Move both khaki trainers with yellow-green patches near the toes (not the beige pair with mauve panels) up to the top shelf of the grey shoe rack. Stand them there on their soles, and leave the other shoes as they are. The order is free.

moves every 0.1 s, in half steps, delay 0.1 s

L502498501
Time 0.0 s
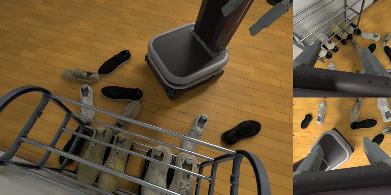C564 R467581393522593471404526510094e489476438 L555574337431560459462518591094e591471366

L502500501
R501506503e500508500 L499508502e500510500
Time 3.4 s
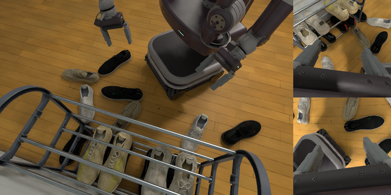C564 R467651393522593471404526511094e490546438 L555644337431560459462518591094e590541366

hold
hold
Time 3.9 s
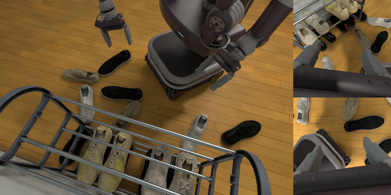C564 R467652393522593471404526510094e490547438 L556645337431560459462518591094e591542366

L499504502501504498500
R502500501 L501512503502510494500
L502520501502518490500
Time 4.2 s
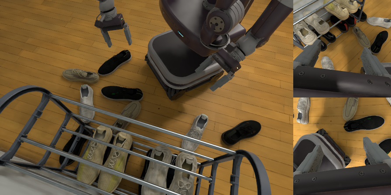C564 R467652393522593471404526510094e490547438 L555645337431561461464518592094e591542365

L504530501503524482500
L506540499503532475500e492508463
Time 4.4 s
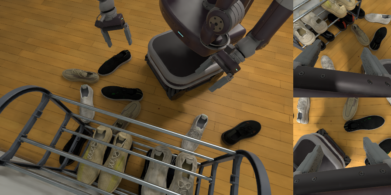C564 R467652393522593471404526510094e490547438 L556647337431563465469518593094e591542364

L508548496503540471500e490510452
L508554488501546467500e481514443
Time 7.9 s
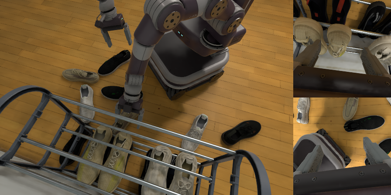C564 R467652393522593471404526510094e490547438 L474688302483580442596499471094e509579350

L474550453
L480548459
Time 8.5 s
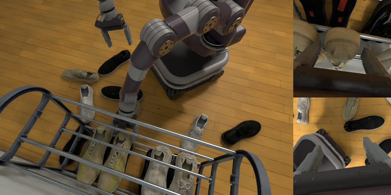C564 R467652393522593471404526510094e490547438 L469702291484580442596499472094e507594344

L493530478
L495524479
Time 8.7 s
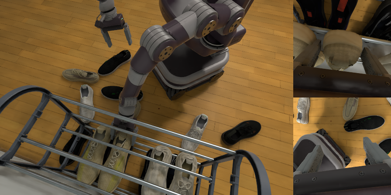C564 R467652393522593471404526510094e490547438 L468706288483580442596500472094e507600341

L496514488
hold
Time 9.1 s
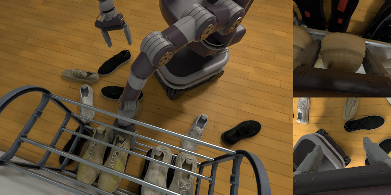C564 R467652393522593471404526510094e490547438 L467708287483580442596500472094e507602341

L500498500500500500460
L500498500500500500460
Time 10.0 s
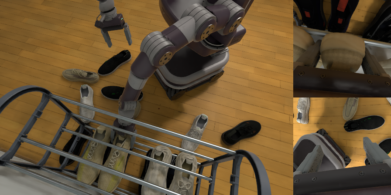C564 R467652393522593471404526510094e490547438 L468708287483580443596500472088e507602341

L503462514
L504464512
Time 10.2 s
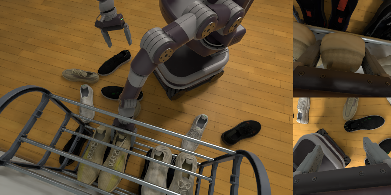C564 R467652393522593471404526510094e490547438 L468705288483580443596500472088e507599341

L503476507
hold
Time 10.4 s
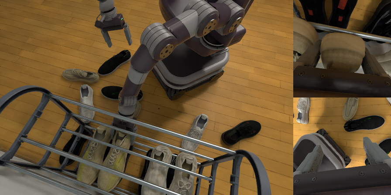C564 R467652393522593471404526510094e490547438 L468702290483580443596500472088e507596342

hold
hold
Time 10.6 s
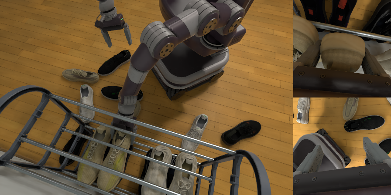C564 R467652393522593471404526510094e490547438 L468701290483580443596500472088e507595342

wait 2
L507490522500500500500
L514482546503498499500
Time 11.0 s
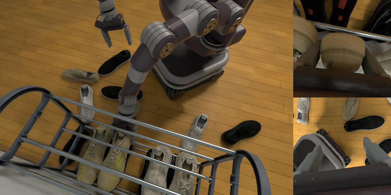C564 R467652393522593471404526510094e490547438 L469701290483580443596500472088e507595342

L520474573507498497500
L527470591511498495500
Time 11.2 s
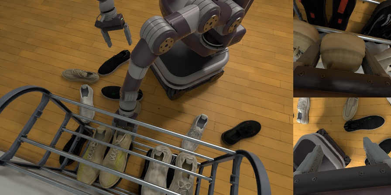C564 R467652393522593471404526510094e490547438 L471699298485582445596500473088e506589346

L531466602512498496500
L533462603512496496500
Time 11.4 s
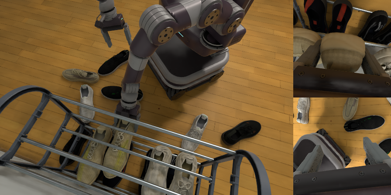C564 R467652393522593471404526510094e490547438 L473696306486584448596500473088e506586349

L535460600511498495500
L536458598508500496500
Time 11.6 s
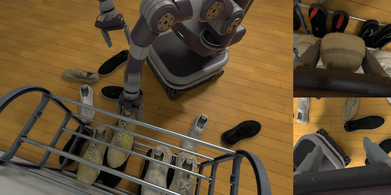C564 R467652393522593471404526510094e490547438 L477692317488586451597500475088e507579354

L538452597507500497500
L538446592507500497500
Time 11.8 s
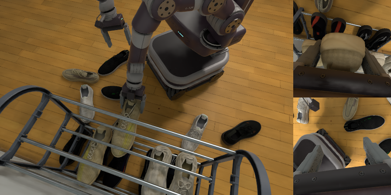C564 R467652393522593471404526510094e490547438 L480688327488588454597499474088e508573360

L541440589507500497500
L541438585504502498500
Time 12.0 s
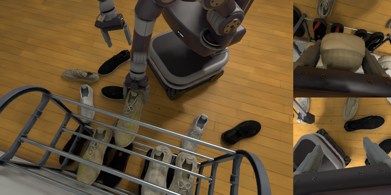C564 R467652393522593471404526510094e490547438 L484682336489589456597499474088e510566366

L540430579
L535424573498502499500
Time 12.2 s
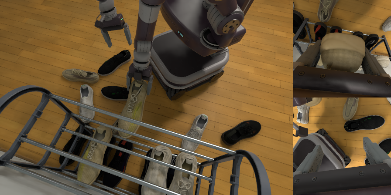C564 R467652393522593471404526510094e490547438 L489676345489590457596499474088e513559372

L527412563494502501500
L521404551491504503500
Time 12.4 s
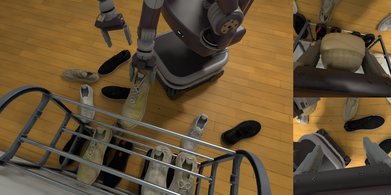C564 R467652393522593471404526510094e490547438 L493665354488589456596499473088e521548381

L512396535489504505500
L504392522488502504500
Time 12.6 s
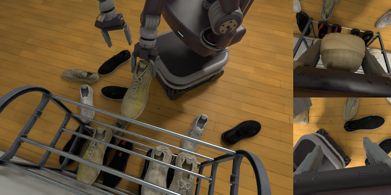C564 R467652393522593471404526510094e490547438 L494655358486587453596500471088e530541385

L496386509485500504500
L491386499485502504500
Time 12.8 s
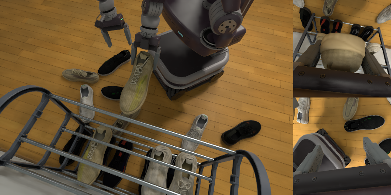C564 R467652393522593471404526510094e490547438 L494646359485585450596500471088e534538386

L486388485488502504500
L482392470489500502500
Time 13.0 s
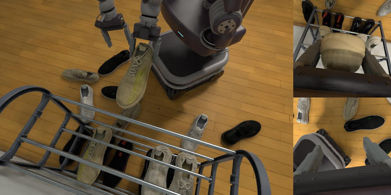C564 R467652393522593471404526510094e490547438 L493635358483583446595500470088e543533387

L475404448491498503500
L469420430492500502500
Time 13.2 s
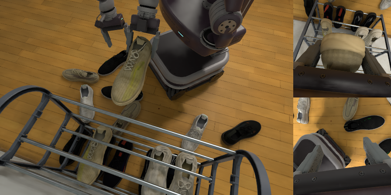C564 R467652393522593471404526510094e490547438 L491624355483581444596500470088e550530386

L466440413494500501500
L467456404
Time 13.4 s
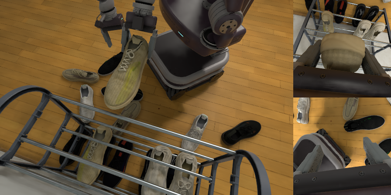C564 R467652393522593471404526510094e490547438 L486616344482580443595500470088e552529383

L467472400497498501500
L468480395497500501500
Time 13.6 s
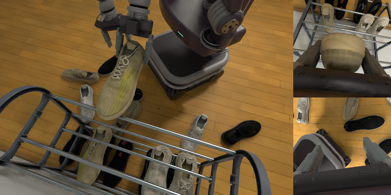C564 R467652393522593471404526510094e490547438 L484613336483580443596500470088e551530382

L469490393
L473494391499500502500
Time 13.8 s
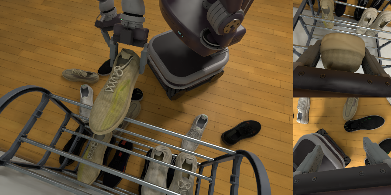C564 R467652393522593471404526510094e490547438 L480612325483580443595499470088e548531378

L475498392
L476500391496502502500
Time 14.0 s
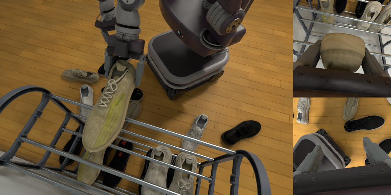C564 R467652393522593471404526510094e490547438 L478612314483581444596500470088e544533373

L478504392
L477508399496502502500
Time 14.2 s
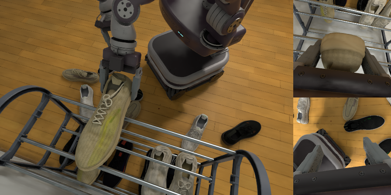C564 R467652393522593471404526510094e490547438 L475614300482581444595500469088e538537365

L479516415
L481524436
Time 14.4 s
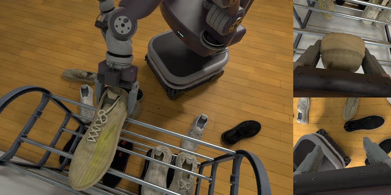C564 R467652393522593471404526510094e490547438 L472616291482581444595499469088e535540359

L489526463
L496524485
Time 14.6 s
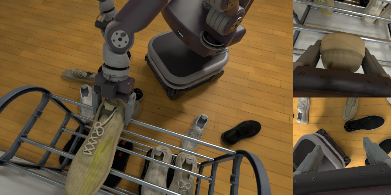C564 R467652393522593471404526510094e490547438 L471619286482580443595499469088e532543356

L498512499
hold
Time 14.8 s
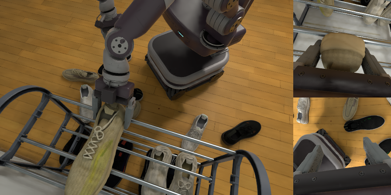C564 R467652393522593471404526510094e490547438 L471620286481579442595500469088e532544356

hold
hold
L502502501503502499510
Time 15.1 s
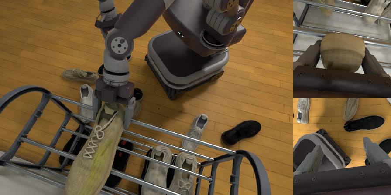C564 R467652393522593471404526510094e490547438 L471620286481579442595500469088e532544356

hold
hold
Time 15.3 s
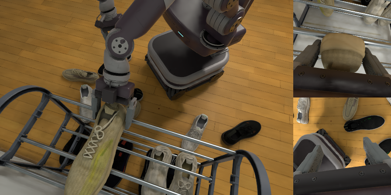C564 R467652393522593471404526510094e490547438 L471621286481580443595500469094e532544356

hold
hold
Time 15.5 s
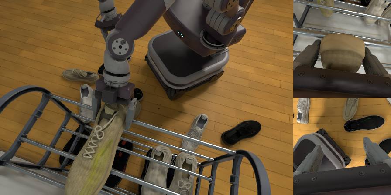C564 R467652393522593471404526510094e490547438 L471621286481580443595500468094e532544356

hold
L502488508
L507470522
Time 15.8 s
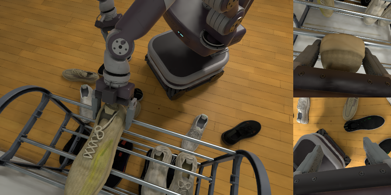C564 R467652393522593471404526510094e490547438 L471621286481580443595500468094e532543356

L513456541500498500500
L518456561
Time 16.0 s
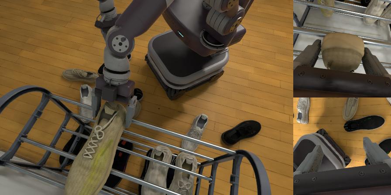C564 R467652393522593471404526510094e490547438 L471619288481580443595500468094e533542357

L516478579501496498500
L509516589
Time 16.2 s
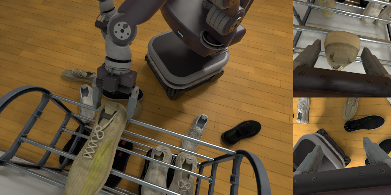C564 R467652393522593471404526510094e490547438 L473614294481580443595500469094e536539361

L494554579503496499500
L478580560503496499500
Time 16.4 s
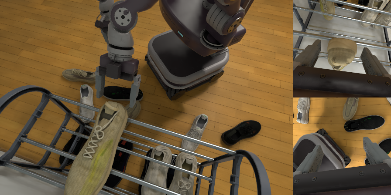C564 R467652393522593471404526510094e490547438 L474615303482580443596500470094e538537366

L464594541
L459600528
